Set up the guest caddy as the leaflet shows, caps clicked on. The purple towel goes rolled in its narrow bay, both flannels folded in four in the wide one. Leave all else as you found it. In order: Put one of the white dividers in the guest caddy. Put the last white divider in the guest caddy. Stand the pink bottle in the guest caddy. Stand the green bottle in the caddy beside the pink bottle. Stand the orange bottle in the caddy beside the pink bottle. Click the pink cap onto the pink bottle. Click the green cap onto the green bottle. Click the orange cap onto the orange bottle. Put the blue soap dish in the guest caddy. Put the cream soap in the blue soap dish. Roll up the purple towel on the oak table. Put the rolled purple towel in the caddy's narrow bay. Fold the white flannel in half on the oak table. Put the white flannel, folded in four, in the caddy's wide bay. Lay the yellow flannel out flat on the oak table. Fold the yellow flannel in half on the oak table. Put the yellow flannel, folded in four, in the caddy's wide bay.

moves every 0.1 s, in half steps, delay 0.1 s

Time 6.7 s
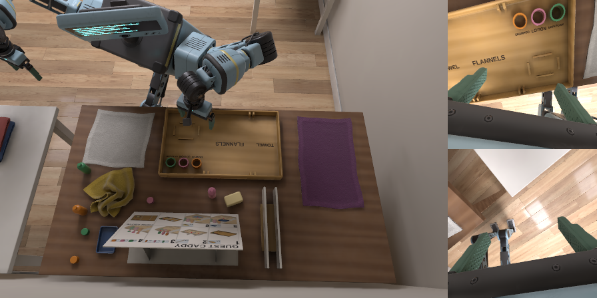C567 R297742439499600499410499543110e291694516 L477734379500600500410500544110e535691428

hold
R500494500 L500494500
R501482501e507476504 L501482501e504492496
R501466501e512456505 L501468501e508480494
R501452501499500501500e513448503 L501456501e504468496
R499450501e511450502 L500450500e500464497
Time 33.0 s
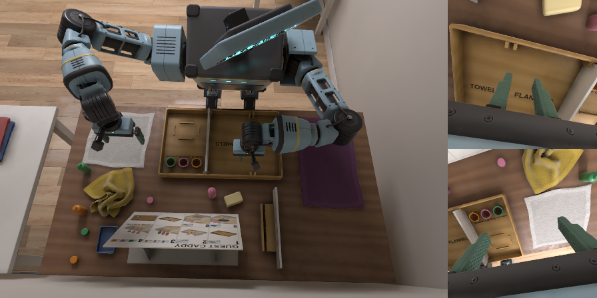C567 R418717350500600499400500504110e387666421 L528760349500600500400500503034e606706361

L564502437
L557502430500498500500
L548502425
L541502421e500500500
L532504419e487496494
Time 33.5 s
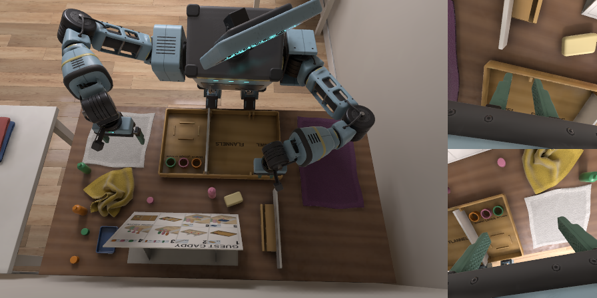C567 R418717350500600499400500504110e387666421 L543760332500600500400500502034e613709364

L523504414
L519506412
L517504411
L514504411
L513506413
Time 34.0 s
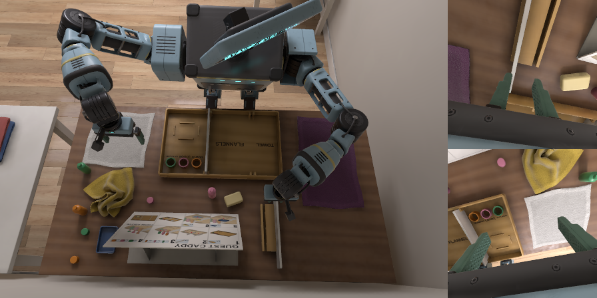C567 R418717350499600499400500504110e387666421 L550761306500600501400500502034e603710359

L512518423
L509534436
L505548459
L502556483e483522493
L498558496
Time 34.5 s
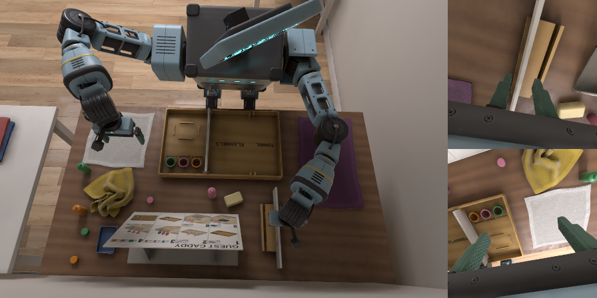C567 R418717350500600499400500504110e387666421 L553768289500600501400500502034e592715356

L499554499
L500540500
L500524500
L499512501
hold
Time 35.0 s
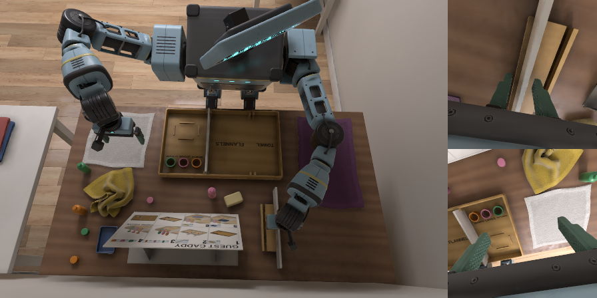C567 R418717350500600499400500504110e387666421 L553781289500600500400500502034e591720355

L500500500
hold
L501500499500500500466
hold
hold
hold
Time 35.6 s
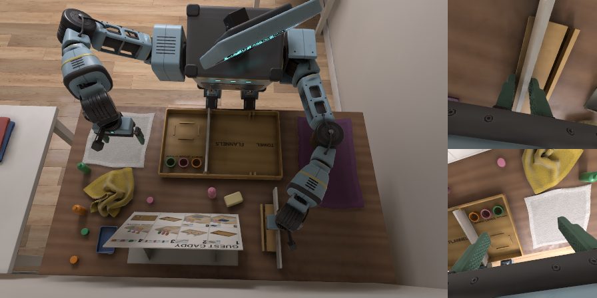C567 R418717350500600499400500504110e387666421 L553781289500600500400500502009e591720355

hold
hold
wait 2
L499488501
L499472501
L499446501
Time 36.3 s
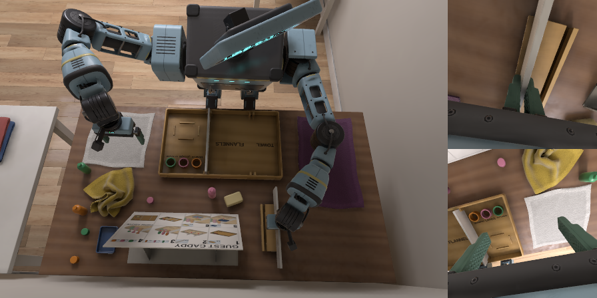C567 R418717350500600499400500504110e387666421 L553779289500600500400500502008e592720355

L498430509
L492438533e532460509
L488458559
L486478573
L482494580
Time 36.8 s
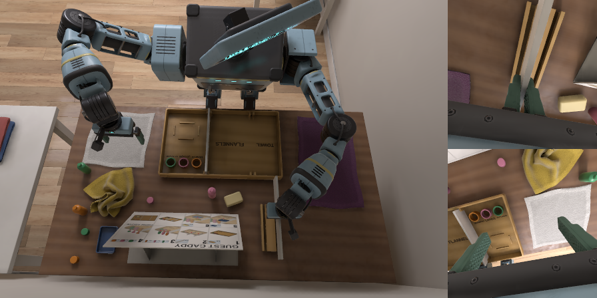C567 R418717350500600499400500504110e387666421 L551765298500600499400500502008e598712357

L481502585
L481502588
L481502588503502500500e532494515
L481502585
L481502585
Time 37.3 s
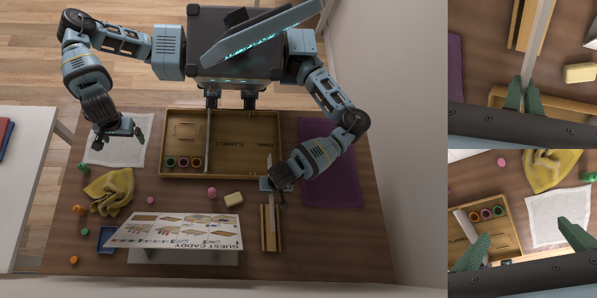C567 R418717350500600499400500504110e387665421 L545765324500600500400500503008e612710363

L481504585
L481500585
L481500585e509492505
L481502582500500500500
L482502583
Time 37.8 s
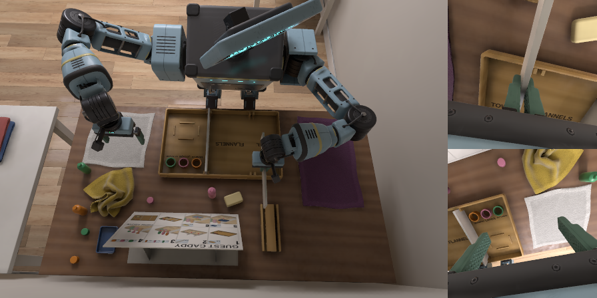C567 R418717350500600499400500504110e387666421 L540765347500600500400500503008e615710365

L481500585
L481500585
L480500583e485490492
L481502582
L482510578500502500500
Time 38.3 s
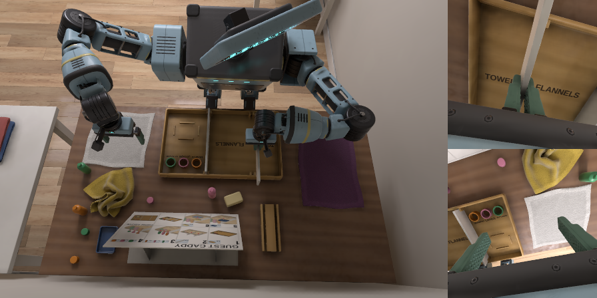C567 R418717350500600499400500504110e387666421 L535766371500600500400500503008e612709363

L484518566
L491524540
L497526513
L500516500
hold
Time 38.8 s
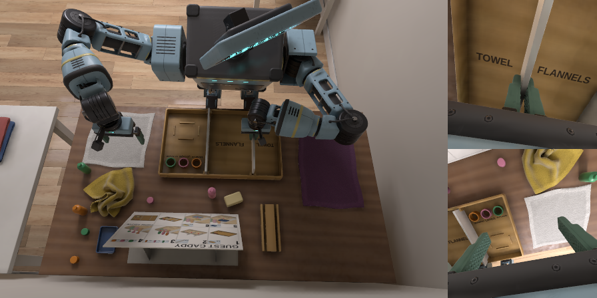C567 R418717350500600499400500504110e387666421 L533771380500600500400500504008e608712361

L500500500
hold
hold
L500502500
L500504500
L500508500
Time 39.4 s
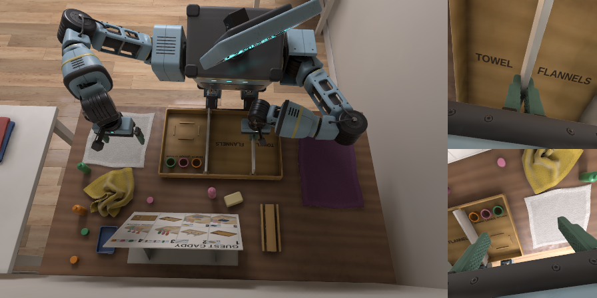C567 R418717350500600499400500504110e387666421 L533771380500600500400500504008e608712361

L501510499
L501512499
L500512500
L500508500
L500504500
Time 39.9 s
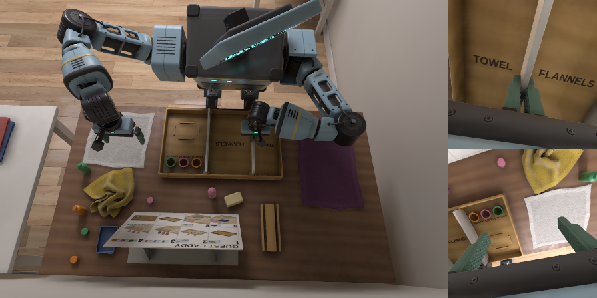C567 R418717350500600499400500504110e387666421 L533774380500600500400500504008e608714361

hold
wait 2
L500502500
L500506500
L500512500
L500516500
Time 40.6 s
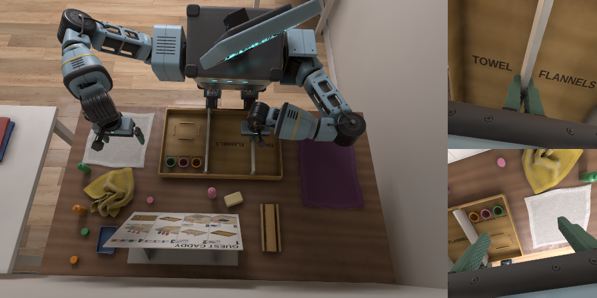C567 R418717350500600499400500504110e387666421 L533776380500600500400500504008e608715361

L500516500
L500516500
L500518500
L500516500
L500512500
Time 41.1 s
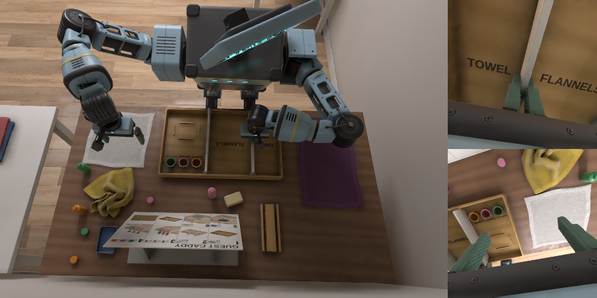C567 R418717350500600499400500504110e387666421 L533780380500600500400500504008e608718361

L500512500e497502500
L500514500e499498499
Le497506500
hold
hold
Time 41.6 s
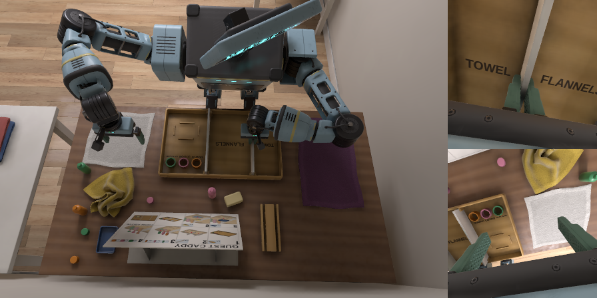C567 R418717350500600499400500504110e387665421 L533781380500600500400500504008e608718361

L500508500500500500526
hold
L500502500
L500494500
L500494500
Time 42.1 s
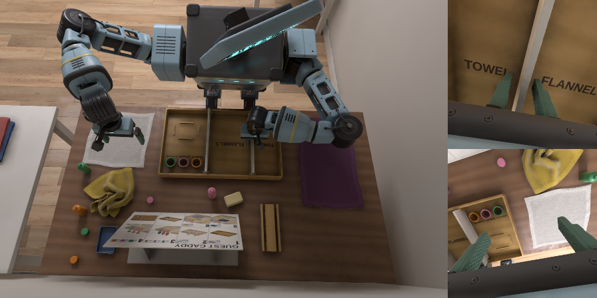C567 R418717350500600499400500504110e387666421 L533782380500600500400500504034e608718361

L500496500
hold
hold
hold
L500488500
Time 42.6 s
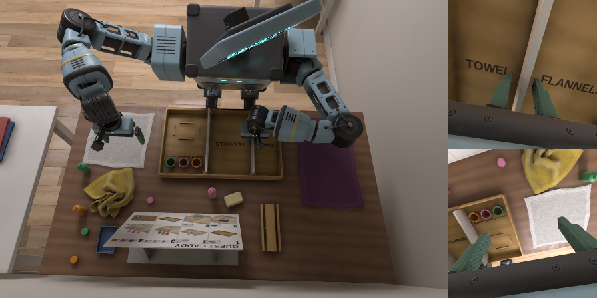C567 R418717350500600499400500504110e387666421 L533781380500600500400500504034e608718361

L500474500
L500454500
L499438499500500500528
L491430489501502501500
L482436476503506500500e487458499
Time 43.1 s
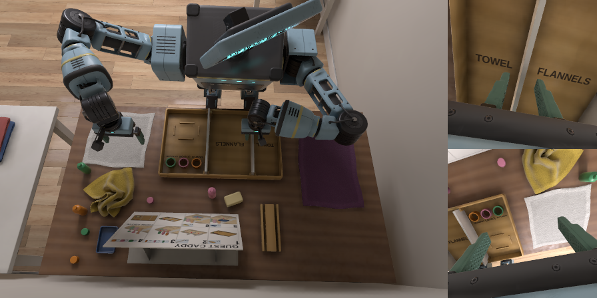C567 R418717350500600499400500504110e387665421 L533769379500600500400500504049e608712361

L465458455501512499500e470468492
L449480436500516500500
L445492427500518500500
L445498427500520500500
L445498427500520500500
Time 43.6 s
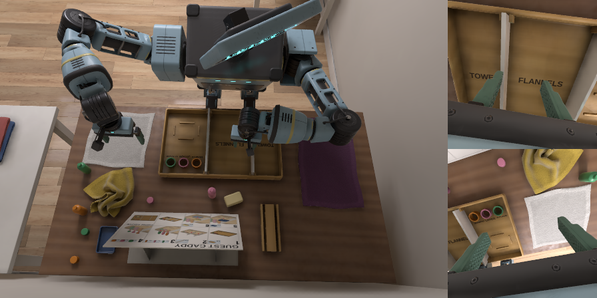C567 R418717350499600499400500504110e387666421 L520761362500600501402500520062e597706357

L445498427500520500500
L445498427499520501500
L445500427499518501500
L444500424499518501500e436496494
L443498426499520501500e433496497
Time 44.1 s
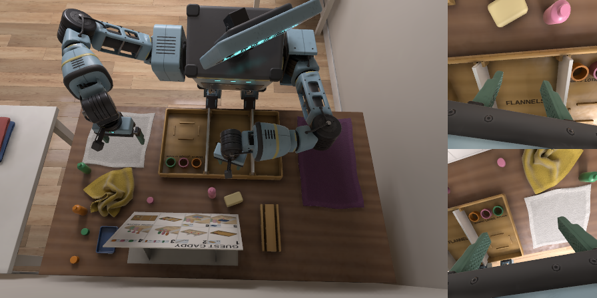C567 R418717350499600499400499504110e387666421 L504760341500600501407500537062e580708354

L443496426497520500500
L446500428497518500500
L452510436499516501500
L463520451500512500500
L480524471499506499500
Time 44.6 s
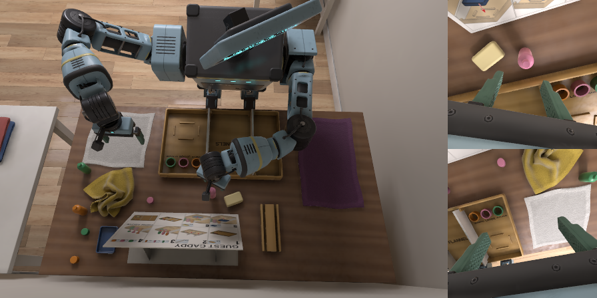C567 R418717350499600499400500504110e387666421 L491761325500600501414499551062e564709355

L492522491497502500500
L501514499
hold
hold
hold
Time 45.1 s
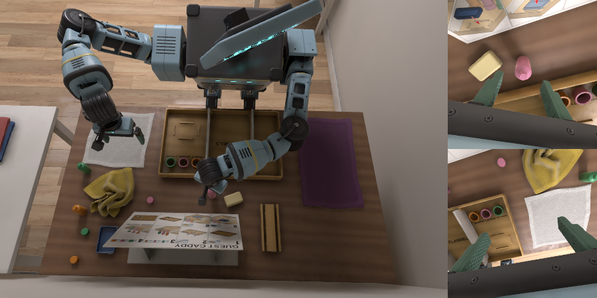C567 R418717350500600499400500504110e387666421 L490765322500600500415500552062e560712355

L499508499
L500518500
L500532500
L500544500
L497550500e497520500
L497546500
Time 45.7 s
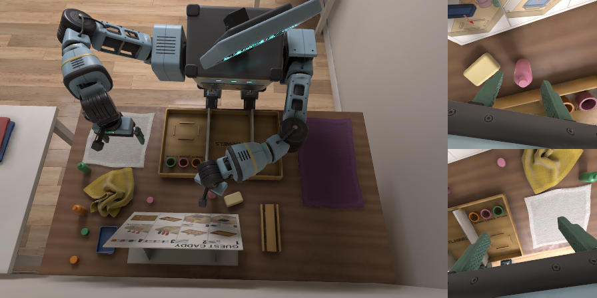C567 R418717350500600499400500504110e387666421 L490773322500600500415500552062e559716355

L500536500
L500522500
L500510500
hold
L500500500
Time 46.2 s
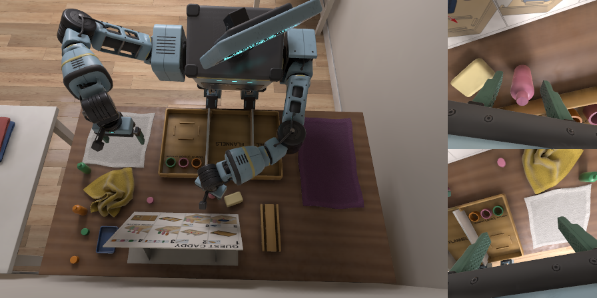C567 R418717350500600499400500504110e387666421 L489779322500600500415500552062e559719355

hold
L500500500500500500460
L500500500500500500460
L500500500500500500460
L500500500500500500461
hold
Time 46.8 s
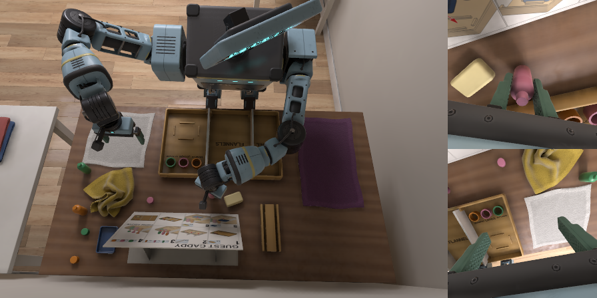C567 R418717350500600499400500504110e387666421 L489780322500600500415500552031e559719355

hold
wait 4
L500490500
L500478500
L499460501
L496448504
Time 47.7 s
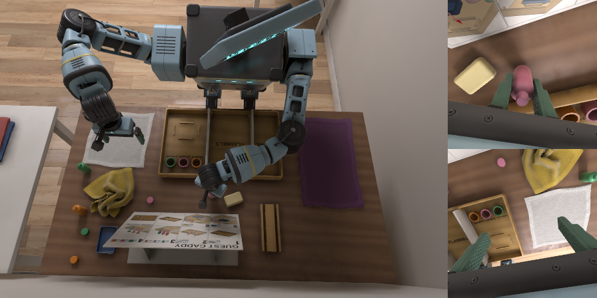C567 R418717350500600499400500504110e387666421 L489775322500600500415500552031e559717355

L487442515
L478450528
L470456534e479470506
L468464536
L476474527
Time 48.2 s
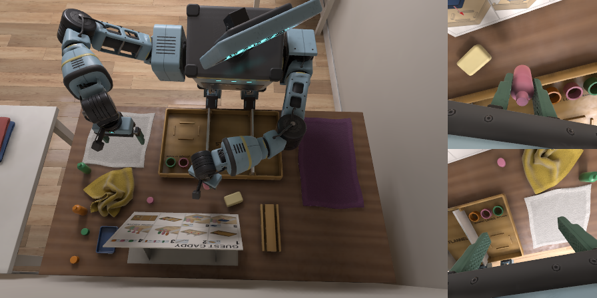C567 R418717350500600499400500504110e387666421 L484763328500600500415500552031e557711356

L487484518
L495492506
hold
L500500500
hold
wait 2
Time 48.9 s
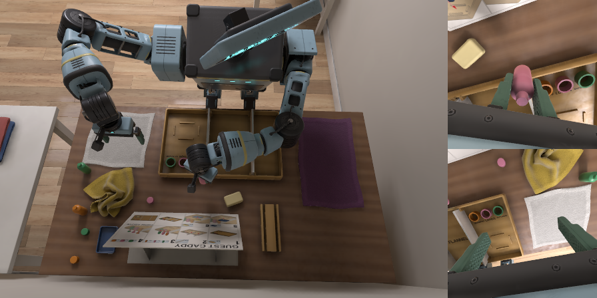C567 R418717350500600499400500504110e387666421 L481760332500600500415500552031e554708357

L503500500 B500498500
L504500501
L504500501 B500497501
L504498501500502500500 B500496502
L507498501 B501495502
L507500501 B501495501
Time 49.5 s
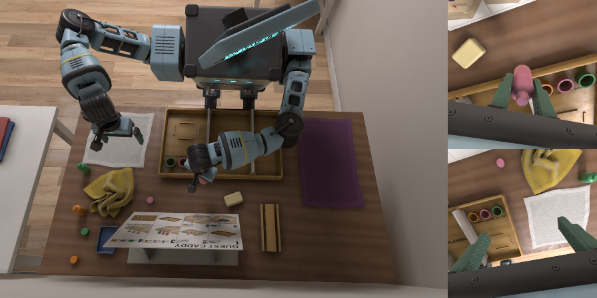C567 R417717350500600499400500504110e385666421 L481759332500600500415500553031e555708356

L508500499 B501494501
L511500502 B500493502
L513500503 B500492503
L511500502500502500500 B501491503
L511500502 B501490502
